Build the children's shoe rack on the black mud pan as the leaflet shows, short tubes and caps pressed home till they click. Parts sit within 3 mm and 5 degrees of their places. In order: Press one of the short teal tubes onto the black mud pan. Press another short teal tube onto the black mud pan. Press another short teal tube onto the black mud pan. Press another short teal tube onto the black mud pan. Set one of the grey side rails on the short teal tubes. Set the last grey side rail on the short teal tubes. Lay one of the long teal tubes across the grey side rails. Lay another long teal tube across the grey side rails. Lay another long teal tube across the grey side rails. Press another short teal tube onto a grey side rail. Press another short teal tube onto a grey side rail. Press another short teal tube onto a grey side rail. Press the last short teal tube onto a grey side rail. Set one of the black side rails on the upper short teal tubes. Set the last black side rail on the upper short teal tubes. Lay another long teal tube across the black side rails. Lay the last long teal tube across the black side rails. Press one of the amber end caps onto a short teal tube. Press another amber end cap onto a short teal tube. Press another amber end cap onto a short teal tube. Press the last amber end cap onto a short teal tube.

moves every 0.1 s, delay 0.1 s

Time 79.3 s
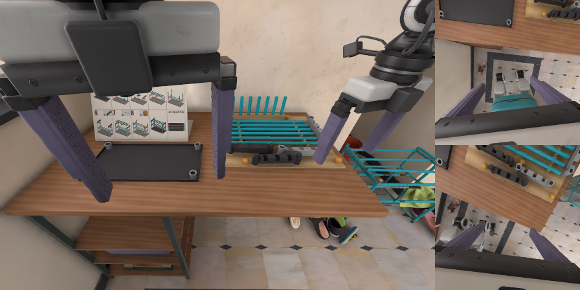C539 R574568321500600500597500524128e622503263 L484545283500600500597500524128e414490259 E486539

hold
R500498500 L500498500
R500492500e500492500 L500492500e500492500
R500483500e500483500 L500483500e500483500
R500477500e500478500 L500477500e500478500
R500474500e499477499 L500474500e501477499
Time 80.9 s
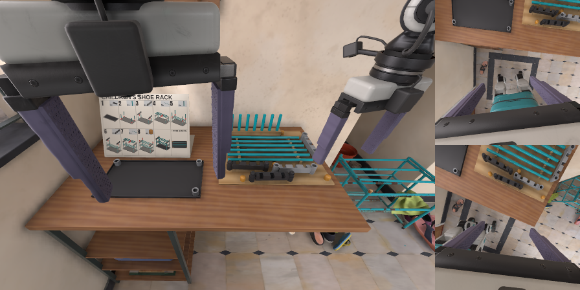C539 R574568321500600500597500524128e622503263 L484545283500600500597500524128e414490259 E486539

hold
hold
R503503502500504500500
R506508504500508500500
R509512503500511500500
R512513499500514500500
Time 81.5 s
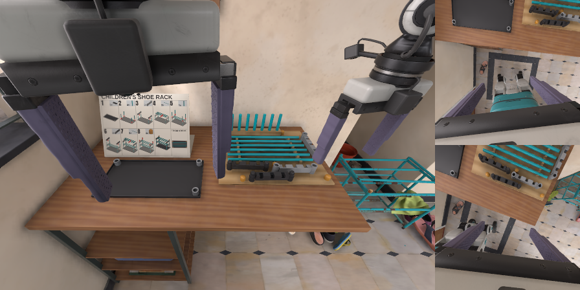C539 R575570321500600500598500518128e623504263 L484544283500600500597500524128e414490259 E486539

R513513493500516500500
R514512488500517500500
R515511485500517500500
R514511482500517500500
R513510481500516499500
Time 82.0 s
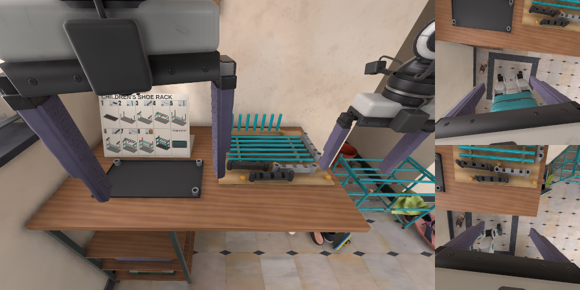C539 R582577317500600500599500488128e629513258 L484544283500600500597500524128e414490259 E486539

R512508481500514499500e509518484
R509506484499510499500e504497481
R507504488499507500500e500487483
R504502493499504500500
hold
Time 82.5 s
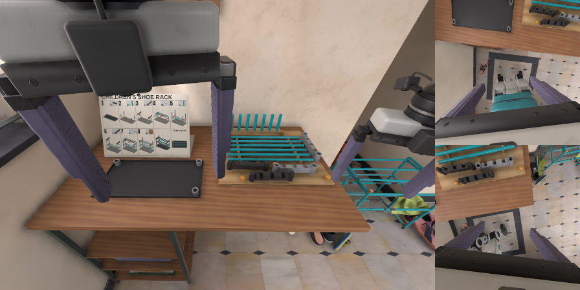C539 R588581308500600500594500465128e634520249 L484545283500600500597500524128e414490259 E486539

hold
hold
hold
B496500494
B488500482
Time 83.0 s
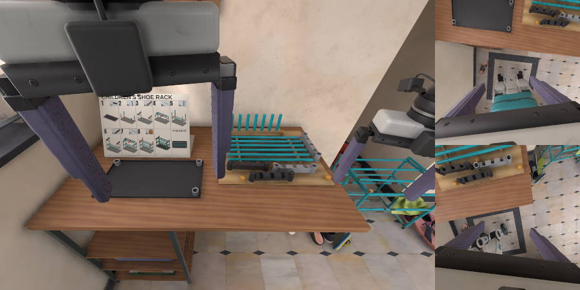C539 R588581308500600500593500464128e633519248 L484545283500600500597500524128e414490259 E486539

B479501468
R502499497501501500500 L502499497 B471501456
B465502445
R501500499 B460502437
B456503431
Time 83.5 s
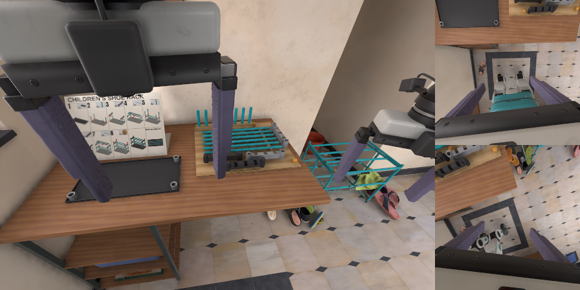C539 R588581307500600500593500463128e632518253 L484545283500600500597500524128e412490259 E486539

B453503428
R500499499 B453503427
L500500500 B455503429
B458503434
B463502441
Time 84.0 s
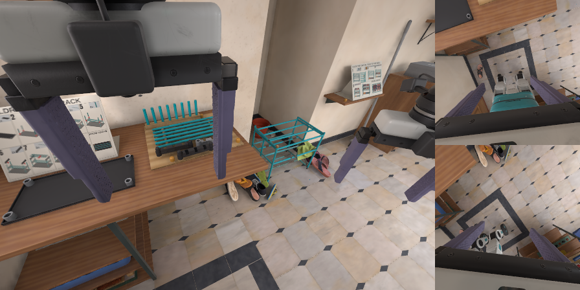C539 R588581307500600501593500464128e631518253 L484545283500600500597500524128e412490260 E486539

B469502451
B476501463
B484500475
R498500502 B493500488
L499500501 B504500492
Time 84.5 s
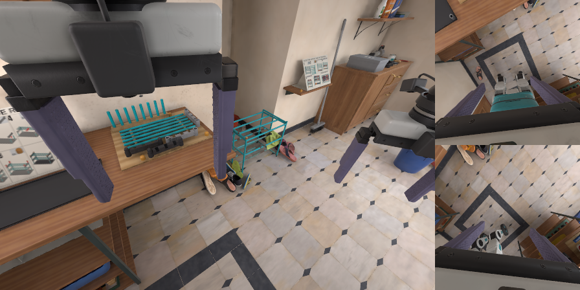C539 R588581308500600501593500464128e633518248 L484545283500600500597500524128e414490260 E486539

B515500483
R500501501 B527499468
B538498454
R501501501 L501501502 B546497443
B552497435
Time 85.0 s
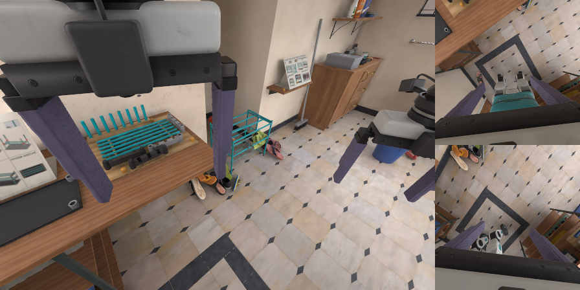C539 R588581308500600501593500464128e633519248 L484544283500600500597500524128e413490255 E486539

R501500500 B556497430
B558496428
B556496430
B551497435
B545497444
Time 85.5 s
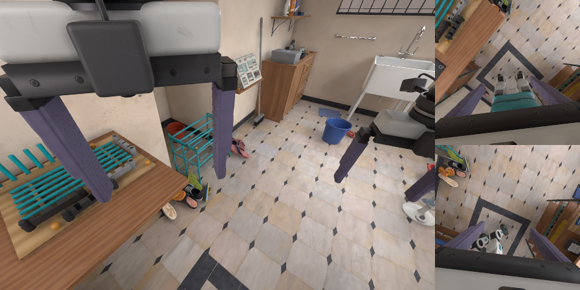C539 R588581307500600500593500464128e633518247 L484545283500600500597500524128e414490254 E486539

B537498455
R500500500 B526499467
B514500481
B506500497
R499499499 L499499498 B510500512
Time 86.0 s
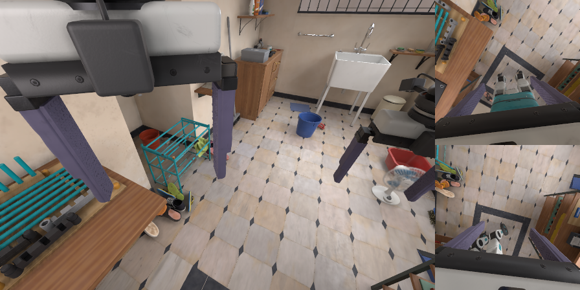C539 R588581307500600500593500464128e633519247 L484545283500600499597500524128e414490259 E486539

B522501525
B536501536
R498501503499499500500 B547502547
B555503556
L499500500 B560503561
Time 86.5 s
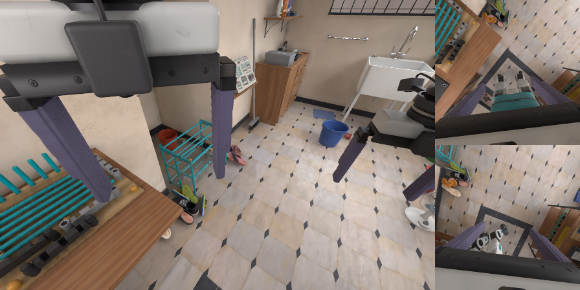C539 R588581308500600500593501464128e635519242 L484545283500600500597500524128e415490258 E486539

R499500501 B562503564
B562504564
B560504561
B554503556
B546502548
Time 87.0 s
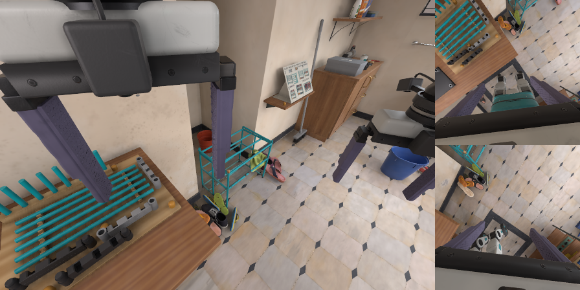C539 R588581308500600500593500464128e635519242 L484545283500600500597500524128e416490258 E486539

B535501537
B524501525
R501499498 B511501512
R501499497
hold
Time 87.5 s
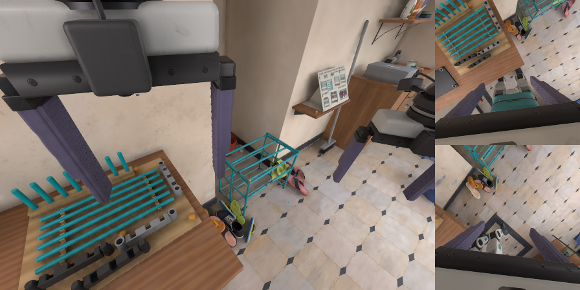C539 R588581308500600500593500464128e634519248 L484545283500600499597500524128e414490259 E486539

R501500499
hold
hold
hold
hold
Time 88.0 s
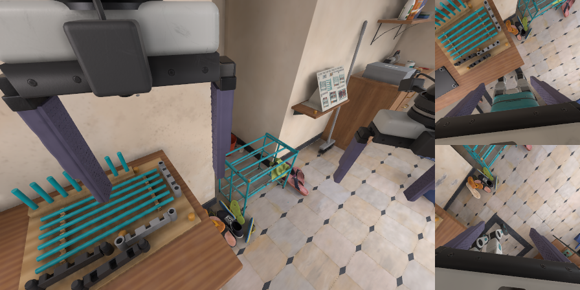C539 R588581308500600500593500464128e633519248 L484545283500600500597500524128e414490259 E486539

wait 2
E511500
E536501
E569502
E602502
E625502
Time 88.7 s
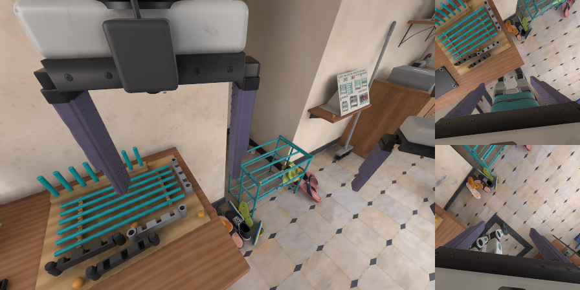C539 R598581296500600500588500453128e635519231 L491545285500600500599500511128e419490270 E493539

E634503
E628503
E609502
E577501
hold
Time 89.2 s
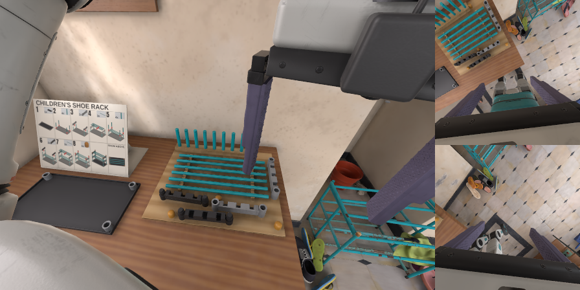C540 R619581220500600500539500408128e608519145 L530544277500600500585500447128e464490311 E532540

hold
hold
hold
hold
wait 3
L500501498499499500500
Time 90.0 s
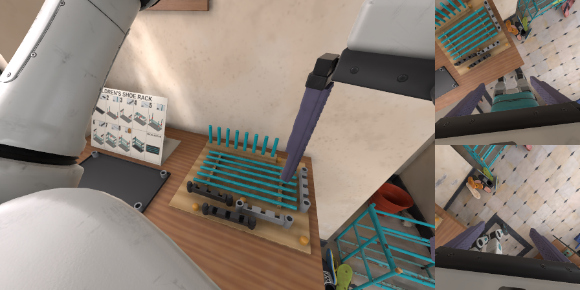C540 R617581202500600500525500403128e595518130 L537544272500600500576500435128e477490316 E540540

L501502494497496500500
L502503490494494500500
L503504485492491500500e498502502
L503504480489488500500e497501502
L504504476487485500500e497502504
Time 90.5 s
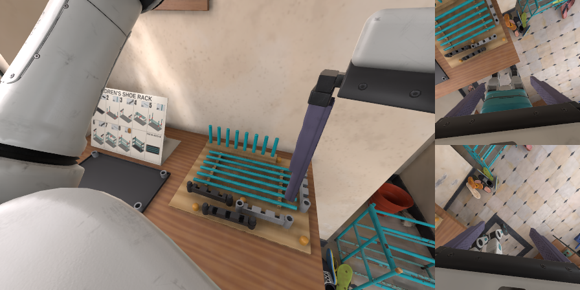C540 R617580202500600500525500403128e595518130 L538545267501599490583494445128e477490316 E540540

L505503473484482501500e497504505
L507501469481479503500e497505505
L509497466479476505500e497506506
L511494465477473507500e496506507
L513490465475470509500e495506507
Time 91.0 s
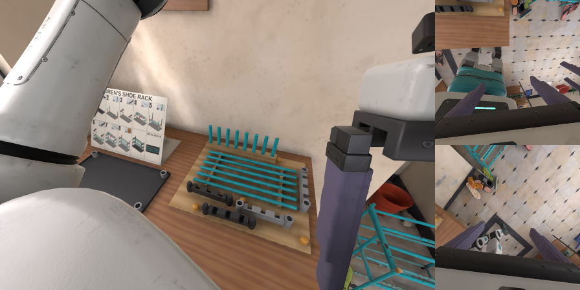C540 R617580202500600500525500403128e595519130 L541546250505591458598488485128e475492319 E540540

L516485467473468512500e495507508
L521480470470465516500e495508508
L526477475468463519500e494509509
L531474482466462522500e494510509
L535473491464461526500
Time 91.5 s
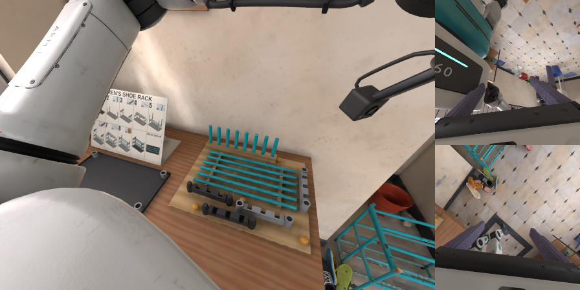C540 R617581202500600500525500403128e595519130 L553536234522562424585527546128e473496322 E540540

L540473503462460529500
L543476514460460530500
L545483527458460532500
L546491539456460533500
L544500549455460534500
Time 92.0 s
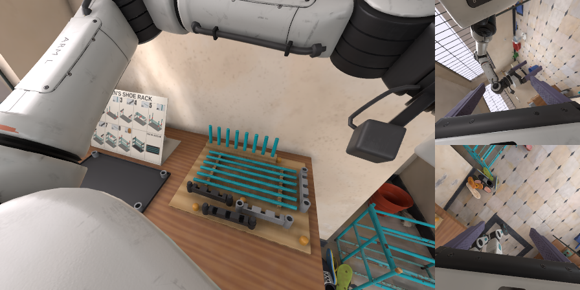C540 R617580202500600500525500403128e595518130 L576524241559525423508593536128e470501327 E540540

L540511560454460534500
L535521571454458532500
L529530582455456529500e493512508
L521534589458456524500e494512507
L513535594463456519500e495511506
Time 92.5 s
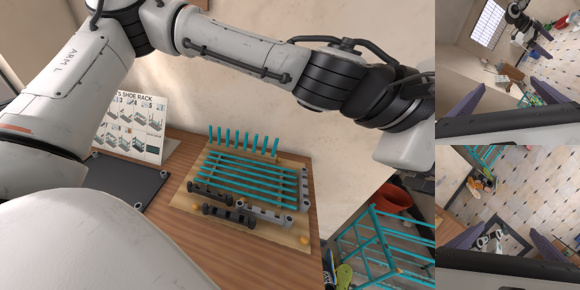C540 R617581202500600500525500403128e595519130 L595534279592522468462568438128e466506331 E540540

L503534595468456516500
L492535592473458514500
L481537585477460514500e498509504
L472538575479462514500e499509504
L465538563481465513500e499508503
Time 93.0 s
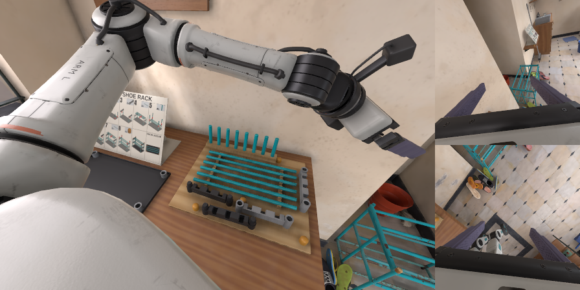C540 R617581202500600500525500403128e595519130 L592555327585547523518516403128e463512334 E540540

L461537551483468513500e498508503
L459535540484471513500
L459531529486475512500
L460528521487478511500
L463524515489480510500
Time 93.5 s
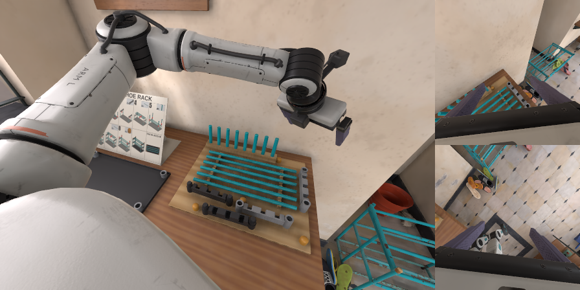C540 R617580202500600500525500403128e595518130 L570574351551575543566498425128e462516335 E540540

L468520509491483510500
L473516505492487508500e501504501
L478511503494490506500e499506502
L484508502496493505500
L491505500498496503500
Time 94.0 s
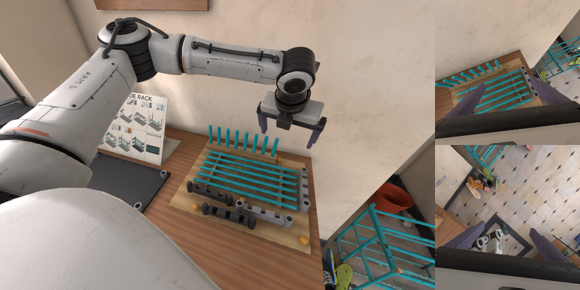C540 R617581202500600500525500403128e595519130 L554583355528587541584499445128e461519336 E540540

L496502500
hold
hold
hold
L503499508
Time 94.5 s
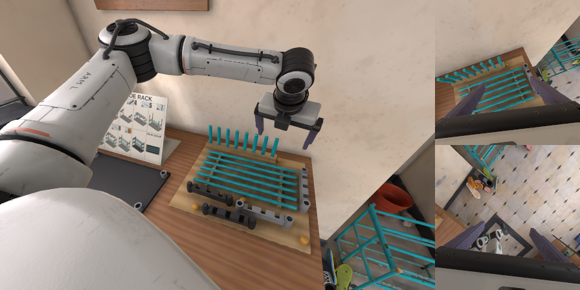C540 R617581202500600500525500403128e595519130 L553584355525588540585500447128e461519336 E540540

L507501517499500500460
L510509526499500500460
L511518533500500500460
L512523537
L513525539501500500460
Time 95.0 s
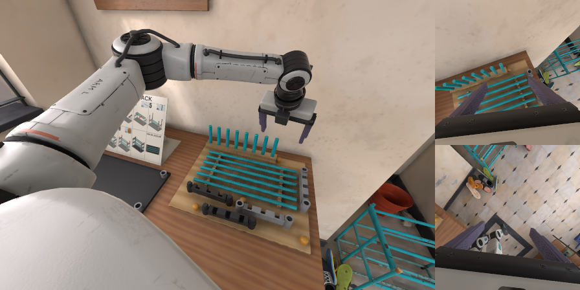C540 R617581202500600500525500403128e595518130 L557590367525589539585500447105e465523337 E540540

L513525538501500500460e520516498
L513524536501500499460e521516497
L511522532501500499472e520516496
L509520526
L507516519
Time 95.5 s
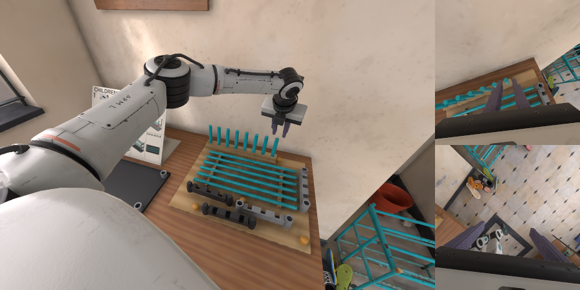C540 R617580202500600500525500403128e595518130 L564603386524589539585500447027e476532335 E540540

L505513512
L502507507
hold
hold
hold
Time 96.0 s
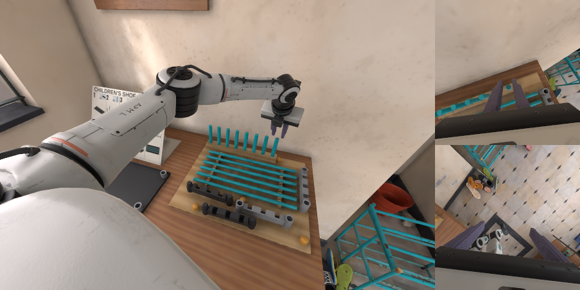C540 R617580202500600500525500403128e595518130 L565607391525588540585500447027e481537334 E540540

L501511500
L501521500
L501524499
L500520500
L499517500
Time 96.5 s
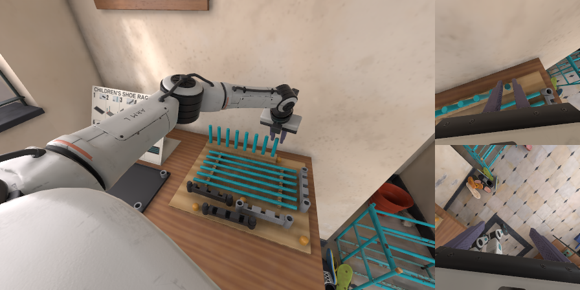C540 R617580202500600500525500403128e595518130 L566615391525588540585500447027e482541333 E540540

L500513500
L500511500
L500508500
L500504500
hold
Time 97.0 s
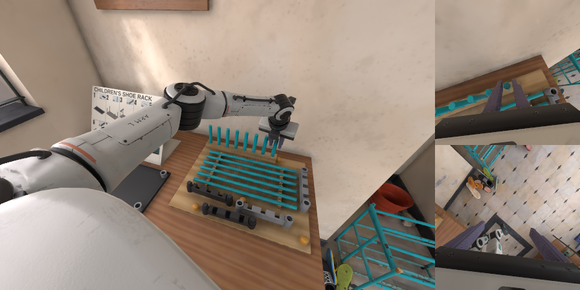C540 R617580202500600500525500403128e595518130 L565621391525588540585500447027e482545333 E540540

L500501500
L500501500500500500473
hold
hold
hold
hold
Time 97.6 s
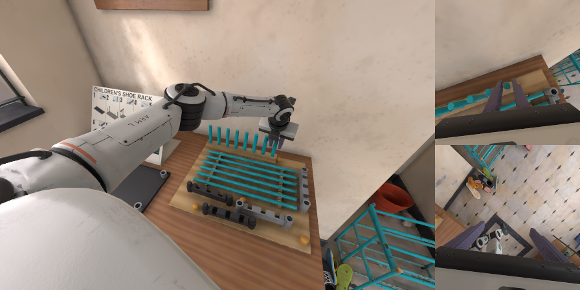C540 R617580202500600500525500403128e595518130 L566622391525588540585500447027e483545333 E540540

hold
L500494500
L500484500
L500474500e497482502
L500469500500499500500e498480501
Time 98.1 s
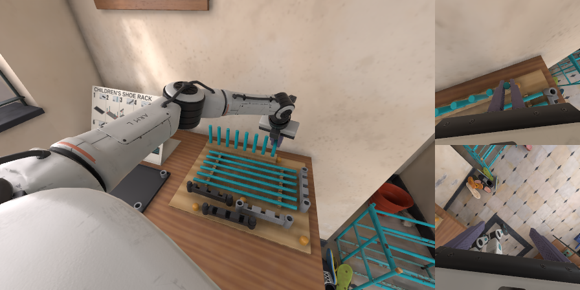C540 R617580202500600500525500403128e595518130 L565619391525588540585500447015e482543333 E540540

L498463500
L496457499500498500500
L493452500500498500500
L488450499500497501500
L482449498499496501500e485474501
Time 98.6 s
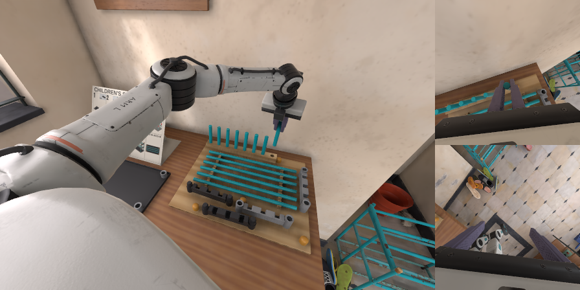C540 R617580202500600500525500403128e595519130 L564597391524588541586500450015e478532334 E540540

L477451498499496500500e479473501
L469456498500496500500e471475502
L462463498500495500500
L456470497499494500500
L451477497499493501500
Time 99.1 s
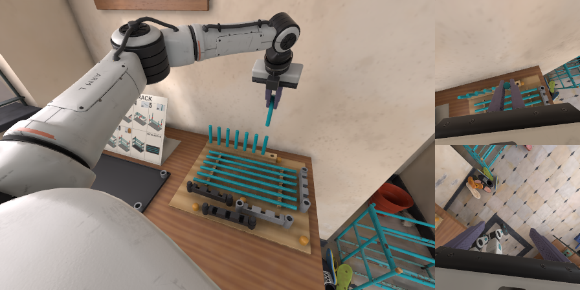C540 R617580202500600500525500403128e595519130 L549572390521588543590500456015e464519336 E540540

L448484496500493501500
L446491496500494501500
L445497496499494500500e453501496
L445502496499494500500
L445506496499494501500
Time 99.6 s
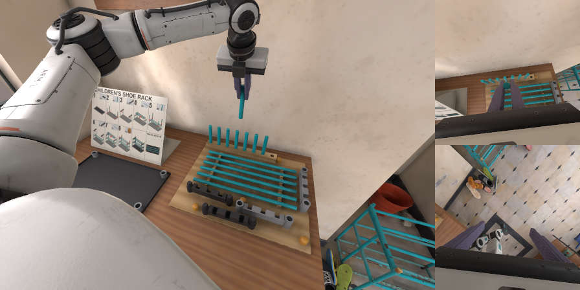C540 R617581202500600500525500403128e595519130 L521564388516588545595500467015e439517335 E540540

L445509496499494501500
L445510497499494501500
L445510497500494500500
L446511498500494500500
L446511499499494501500
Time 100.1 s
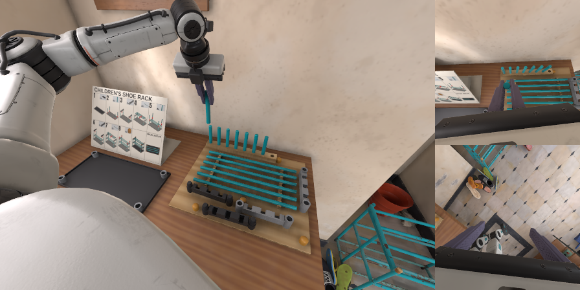C540 R617581202500600500525500403128e595519130 L491568386511588546598500478015e414525329 E540540

L446510500499494501500
L446510501500494501500
L446510502500494500500
L446510503500494500500
L446511504500494501500
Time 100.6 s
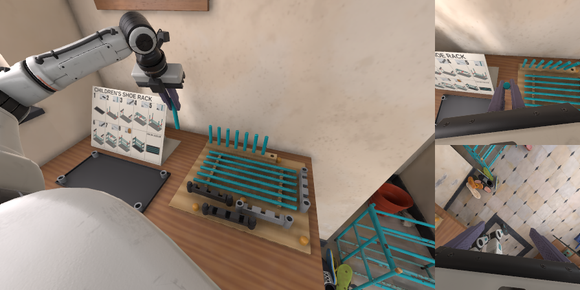C540 R617581202500600500525500403128e595519130 L461574387506588547599500489015e396537317 E540540

L446511504500494501500e482521476
L446510504500494500500e485523477
L447510505500495500500
L447510506500494501500
L446511506500494501500
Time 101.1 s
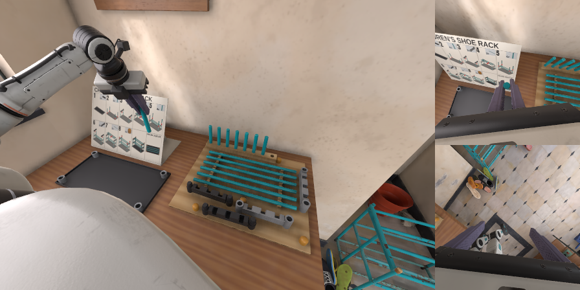C540 R617581202500600500525500403128e595519130 L431579389501588547600499499015e386549304 E540540

L446510506500494500500
L446510507500494501500e495510487
L446510508500494501500e497509491
L447510508500494501500
L447511508501494501500
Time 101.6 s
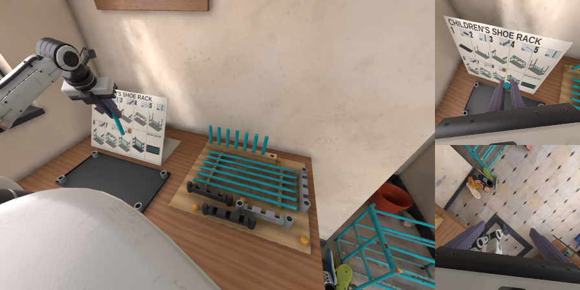C540 R617581202500600500525500403128e595519130 L401585393496589546599500510015e382554296 E540540

L448512508501494501500
L448515508500494500500
L449518508500494500500e502502503
L452523508501495501500
L457527508501495501500
